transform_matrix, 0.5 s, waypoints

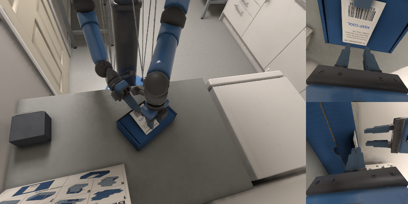R 507 -94 106, 86 44 -26, 23 12 97, 0. L 593 -42 127, 12 7 -99, -45 89 1, 36. Base. Camera 846 -206 756, -46 25 -85, 29 95 12
right matrix: -0.456 0.230 0.860 0.507 0.890 0.120 0.440 -0.094 -0.002 0.966 -0.259 0.106; gripper: 0.000
left matrix: -0.886 -0.449 0.120 0.593 -0.443 0.894 0.069 -0.042 -0.138 0.008 -0.990 0.127; gripper: 0.036
base: 0.000 0.000 0.000

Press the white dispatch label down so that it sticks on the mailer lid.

right matrix: -0.456 0.274 0.847 0.503 0.890 0.144 0.433 -0.094 -0.004 0.951 -0.310 0.093; gripper: 0.013
left matrix: -0.885 -0.449 0.124 0.594 -0.444 0.894 0.063 -0.048 -0.139 0.001 -0.990 0.087
